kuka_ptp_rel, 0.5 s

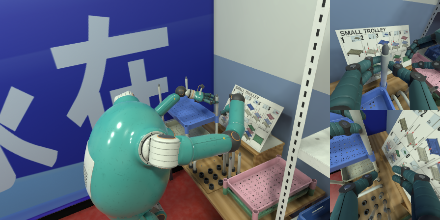R joints 88 14 -43 57 66 -61 69, 638 157 922, 29 62 -73, 93 -37 5, 31, tips 0 -25 145, 12 24 147, -12 24 147. L joints 35 35 12 107 -125 59 -105, 623 279 963, 83 -42 -35, -45 -89 0, 10, tips 0 13 144, 12 -14 146, -12 -14 146. Torso joints 441. Base. Camera -152 -852 1660, 31 82 -48, 91 -40 -10

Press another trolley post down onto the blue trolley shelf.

R: PTP_REL {A1 -0.36, A2 0.34, A3 -0.07, A4 1.01, A5 -0.22, A6 -0.11, A7 0.54}
R: GRIP(30.7)
L: PTP_REL {A1 -0.19, A2 0.50, A3 0.71, A4 2.44, A5 0.21, A6 -0.37, A7 0.61}
L: GRIP(15.6)
L: SET_thumb({thumb_x 0.0, thumb_y 38.4, thumb_z 25.3})
L: SET_index({index_x 0.0, index_y -34.1, index_z 17.3})
L: SET_middle({middle_x 0.0, middle_y -35.1, middle_z 17.9})
